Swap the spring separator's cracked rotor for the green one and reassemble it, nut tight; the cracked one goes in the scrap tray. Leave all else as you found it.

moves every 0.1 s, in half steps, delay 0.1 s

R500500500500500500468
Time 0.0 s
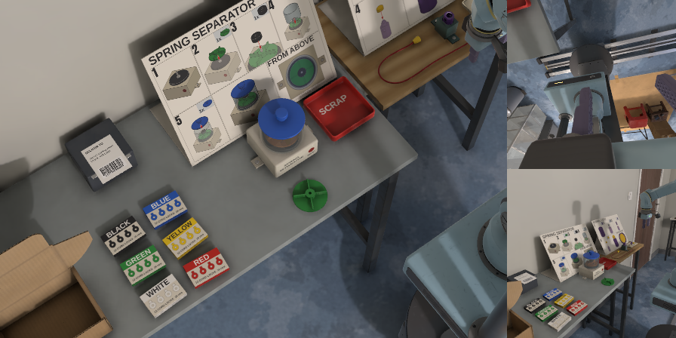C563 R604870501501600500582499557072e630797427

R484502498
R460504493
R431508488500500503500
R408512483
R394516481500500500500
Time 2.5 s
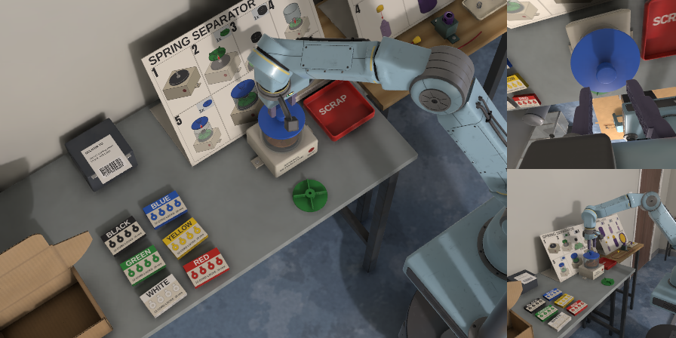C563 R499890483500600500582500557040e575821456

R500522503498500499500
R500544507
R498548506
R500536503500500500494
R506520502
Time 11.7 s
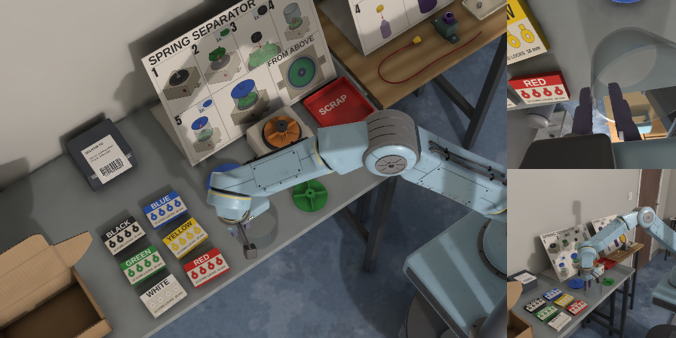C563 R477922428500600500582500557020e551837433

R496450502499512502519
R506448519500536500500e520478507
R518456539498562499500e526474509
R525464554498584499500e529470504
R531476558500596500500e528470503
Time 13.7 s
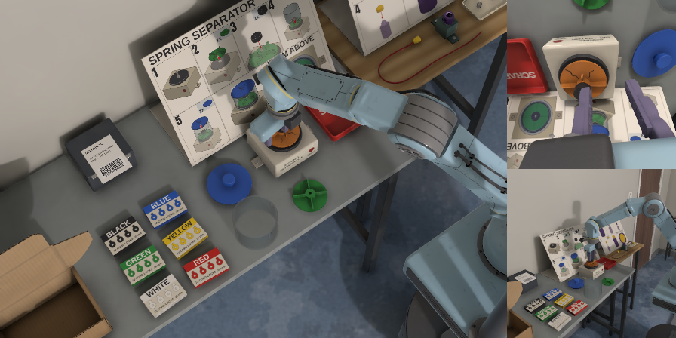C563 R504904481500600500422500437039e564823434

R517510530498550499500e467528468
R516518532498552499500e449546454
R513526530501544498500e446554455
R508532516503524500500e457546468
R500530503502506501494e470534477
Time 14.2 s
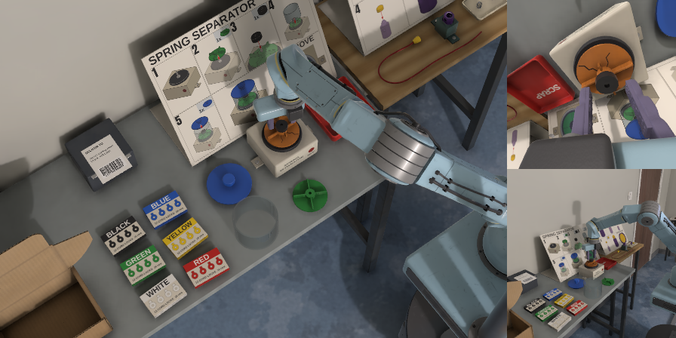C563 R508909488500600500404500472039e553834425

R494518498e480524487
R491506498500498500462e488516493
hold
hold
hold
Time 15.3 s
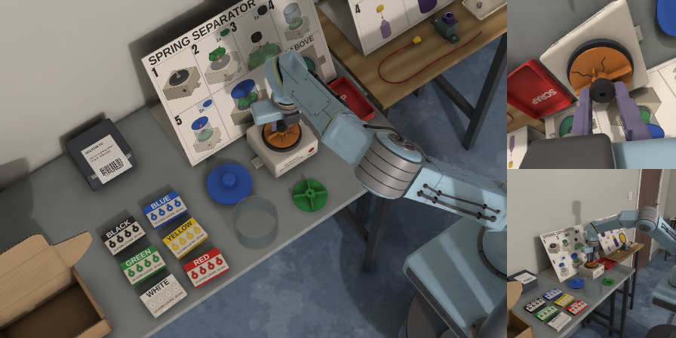C563 R506912488500600500408500460026e550837424

R490500510500382500500
R490500507500380500500
R488500503502380501500
R489500502502384501500
R488500499500384500500
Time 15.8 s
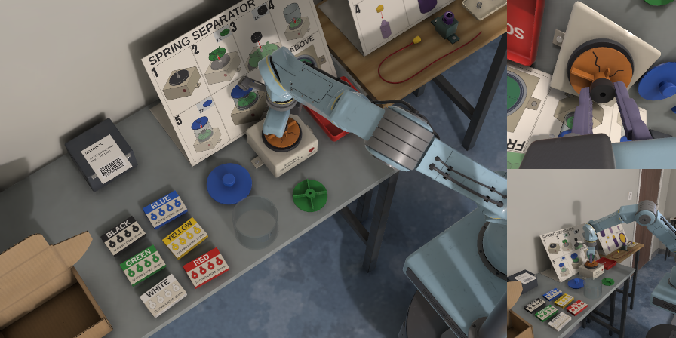C563 R502912490500600500493500400026e556831435

R488500496500382500500
R490500493502384501500
R492500491502384501500
R494500488502384501500
R497500488502384501500
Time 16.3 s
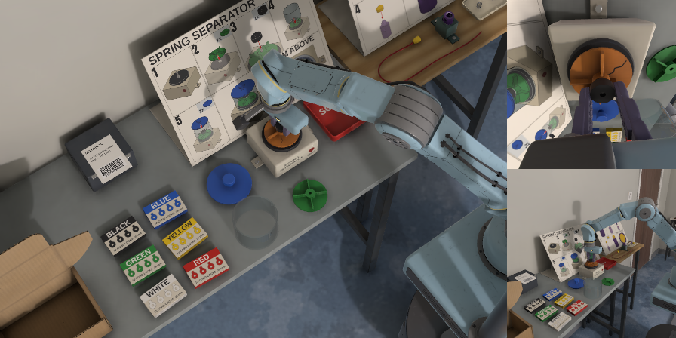C563 R500912487500600500585500448026e561828443

R500500487500386503500
R502500487500386503500
R504500488500384503500
R507500488500384503500
R508500489500382503500
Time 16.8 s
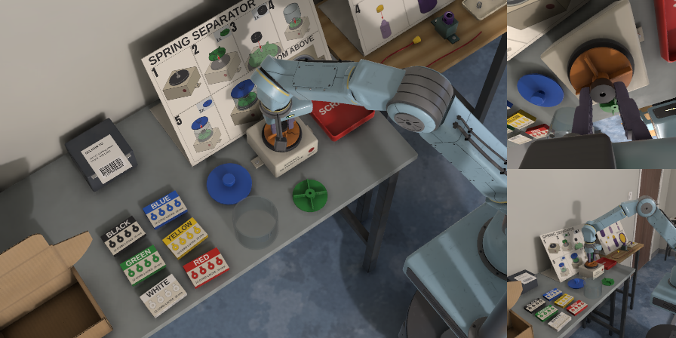C563 R501912484501600500586499552026e566826451

R510500493500386503500
R512500494500384503500
R512498497500384503500
R513498500500386503500
R512498501500390503500
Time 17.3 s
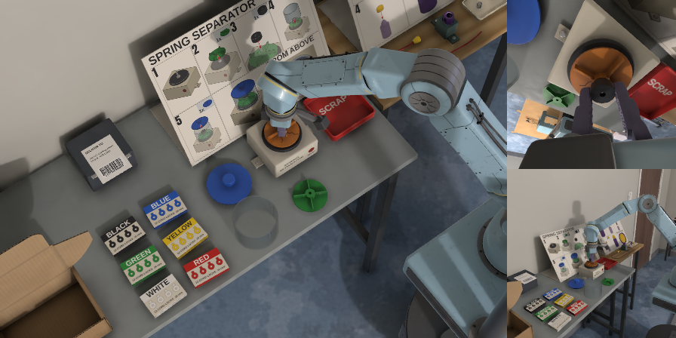C563 R504912484501600500495500600026e572824458

R510498503500390503500
R509498504499388502500
R507498508499390502500
R506498509500390503500
R503498510500390503500
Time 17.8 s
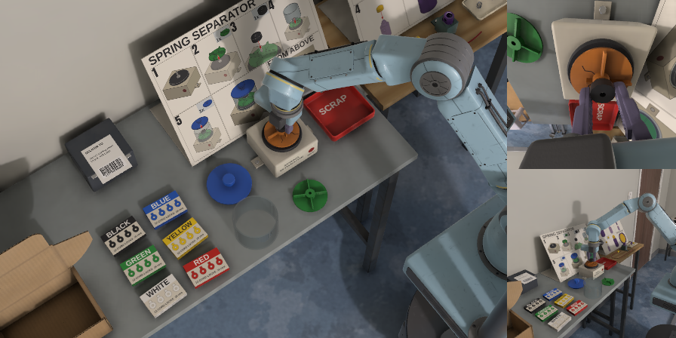C563 R506912486501600500412501547026e577825467

R501498508500394503500
R498498509500394503500
R495498506500394503500
R495498506500410503500
R497498500499452502500
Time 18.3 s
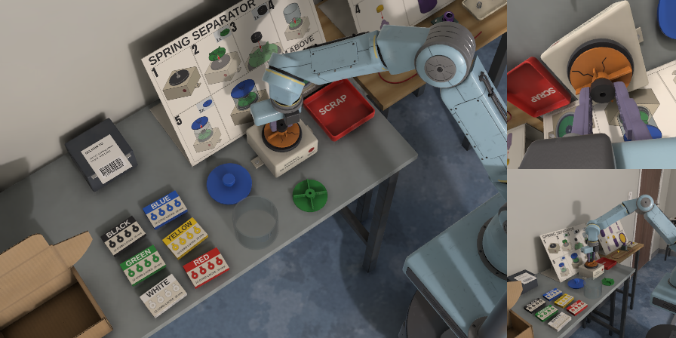C563 R506912489501600501410501456026e579828475

hold
hold
R506498495499500502512
R512498494499508502500
R514498488497546500500
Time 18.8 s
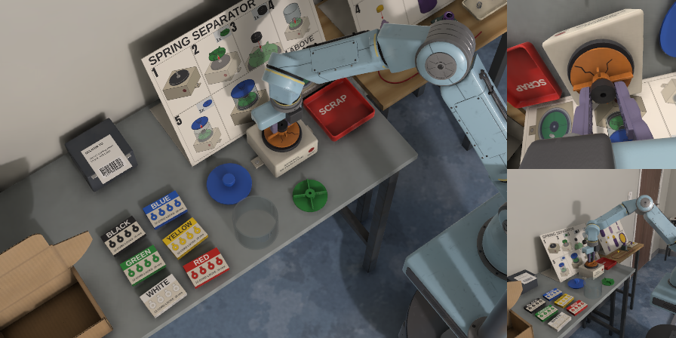C563 R507912488500600500413500451035e580827475

R508500489498584499500
R502502484498604499500
R499500484500606500500
R496500485500606500500
R494500485498606499500
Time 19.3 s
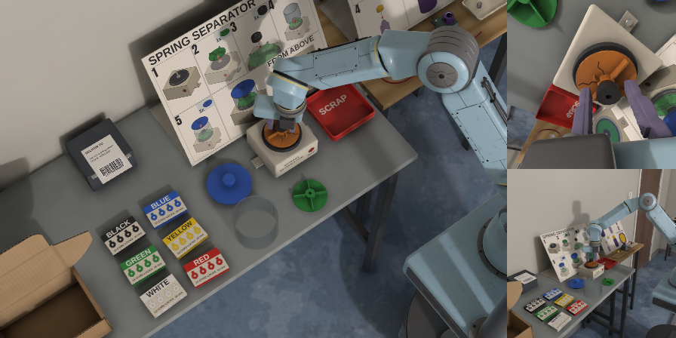C563 R507912485500600500407500538038e578824467

R491500486498606499500
R487500490500608497500
R484500491501610498500
R484500495500610500500
R482500497500610500500
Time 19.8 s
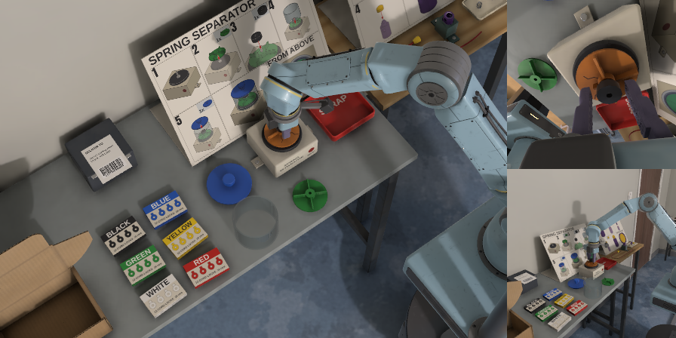C563 R504912482500600500483500599038e573823458

R482500501498614499500
R482502504498616499500
R484500511498614499500
R488500513498616499500
R489500514498616499500
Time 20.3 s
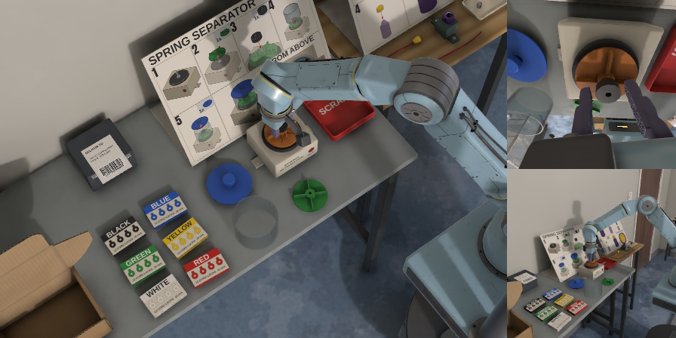C563 R500912484500600500579500561038e566826451

R492500517498616499500
R496502519498616499500
R500502520500614500500
R504500518501614498500
R508500516498618499500
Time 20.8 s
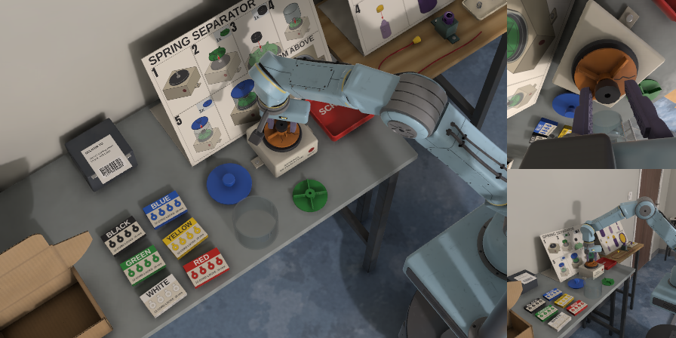C563 R499912488500600501592500460038e561828445

R512500514498618499500
R515500514498614499500
R516500509498614499500e482510464
R518502506500616500500e483510460
R518500499500614500500
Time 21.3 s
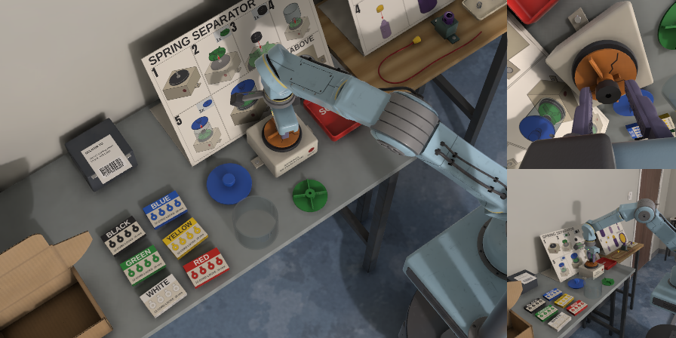C563 R503912491500600500506500400038e557831437

R520500497498616499500
R516500495498616499500
R514502491500616500500
R512500487500616500500
R508502486498602499481
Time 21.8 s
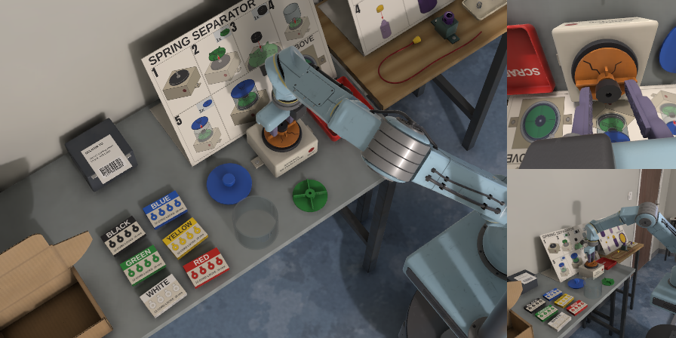C563 R507912489500600500415500448038e552835426

R499500492500558500500e480524470
R494500495501516498500
R496500499501502498500
hold
hold
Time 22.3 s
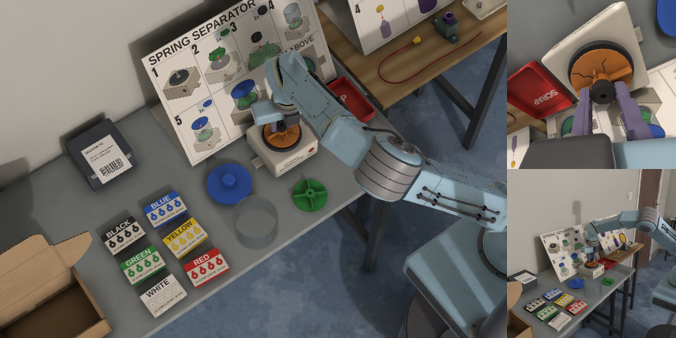C563 R506912487500600500404500472027e549838421

hold
R502500501500498500490
hold
hold
R499500504500452500500
R496500509500404500500
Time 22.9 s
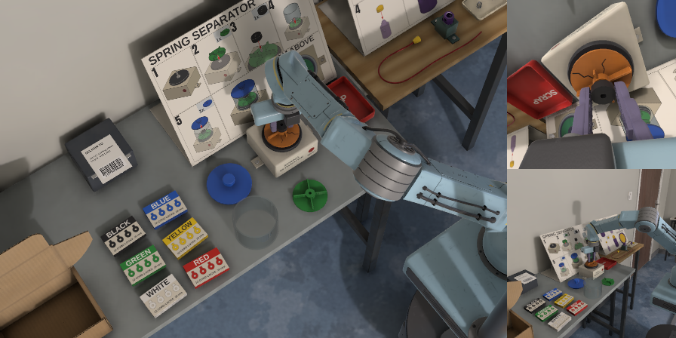C563 R506912487500600500405500468026e550837423

R493500510500386500500
R491500508502384501500
R489500504502380501500
R489500502502380501500
R488500499500382500500
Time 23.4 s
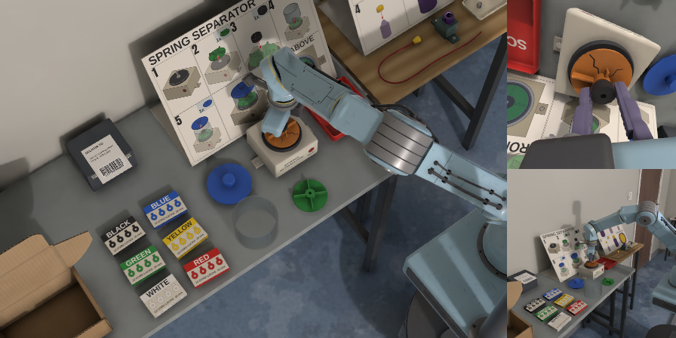C563 R503912489500600500481500402026e556831434

R490498497502380501500
R489498494502380501500
R492498491502380501500
R493498490502382501500
R496498489502382501500
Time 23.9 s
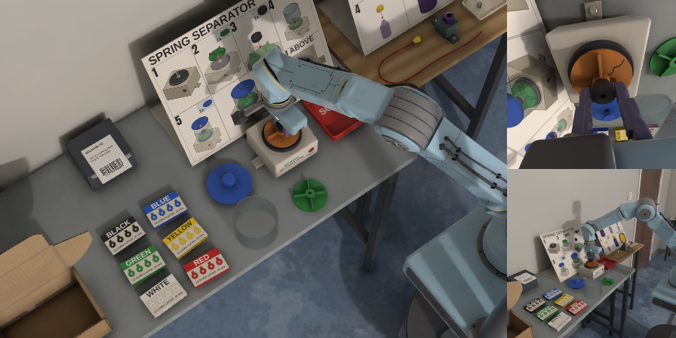C563 R500912488500600500578500438026e561828443

R498498486502380501500
R501498486503382502500
R502498487502382504500
R505498486500382503500
R508496489500380503500
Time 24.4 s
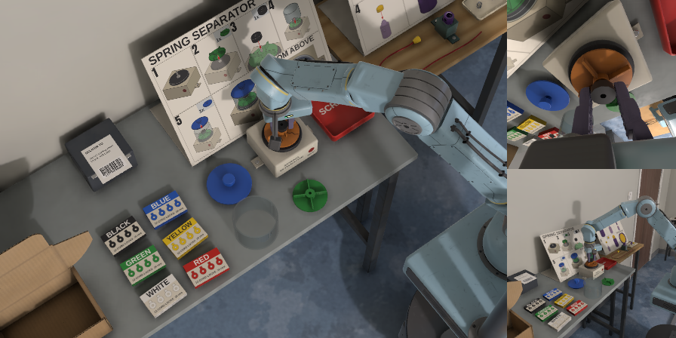C563 R500912485501600500591499541026e566826450

R510496490500384503500
R512496491500386503500
R512496494500384503500
R512496497499384502500
R511496498500388500500
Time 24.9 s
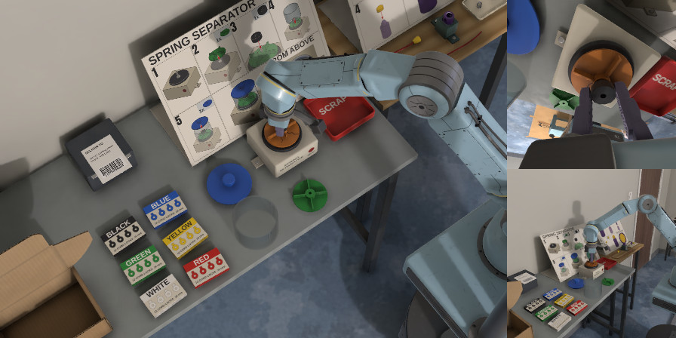C563 R503912483500600500507500600026e572824458

R512496501500388503500
R510496503500392503500
R509496504502390501500
R506496505502390501500
R504496505500392503500
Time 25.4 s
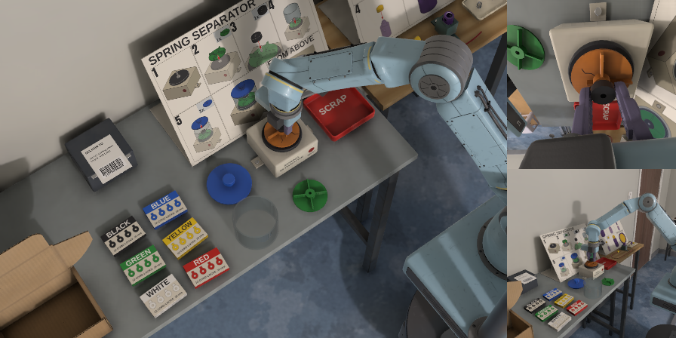C563 R506912485501600500417501556026e577824466

R504494505500394503500
R501494506500392503500e512506524
R499494504499394502500
R498494503499410502500
R498494499499450502500
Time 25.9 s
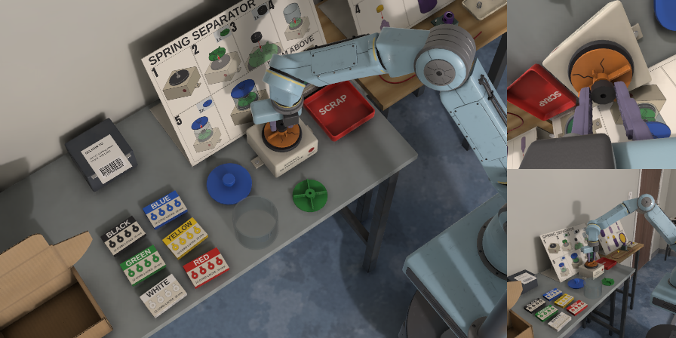C563 R506912488501600501408501462026e579827473

hold
hold
R506494495499500502511
R508494496499508502500
R510496493497544500500
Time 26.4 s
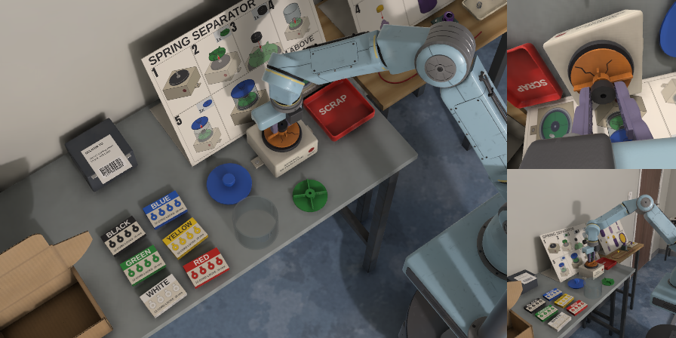C563 R506911488500600501413501450031e580826473

R507502490498584499500
R504502485498604499500
R500500483500604500500
R496500485500606500500
R492498484500604500500
